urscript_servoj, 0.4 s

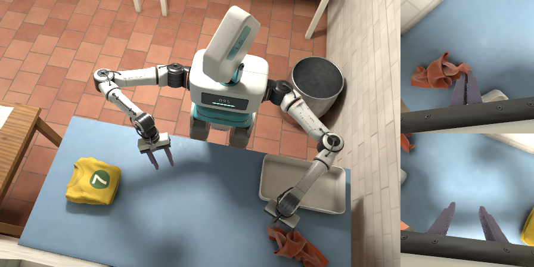R joints 113 69 -97 125 99 -73 37, 432 -216 270, 32 28 -90, 36 -92 -16, 59. L joints 98 45 -97 79 -91 82 7, 589 306 191, 18 2 -98, -43 -90 -10, 4. Torso joints 387. Base. Camera 806 9 1536, -40 -7 -91, -19 98 1
servoj([1.9802, 1.2102, -1.6942, 2.1809, 1.7271, -1.2754, 0.6503]) # right
rq_move(137) # right
servoj([1.7119, 0.7937, -1.6873, 1.3752, -1.5848, 1.4308, 0.1258]) # left
rq_move(247) # left
set_torso([0.387])
set_base([0.000, 0.000, 0.0000])

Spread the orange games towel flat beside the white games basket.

servoj([1.9416, 1.3245, -1.6729, 2.2357, 1.7419, -1.1464, 0.4746]) # right
rq_move(131) # right
servoj([1.8207, 0.7998, -1.6620, 1.4660, -1.5908, 1.4564, 0.0248]) # left
rq_move(243) # left
set_base([0.000, 0.000, 0.0003])
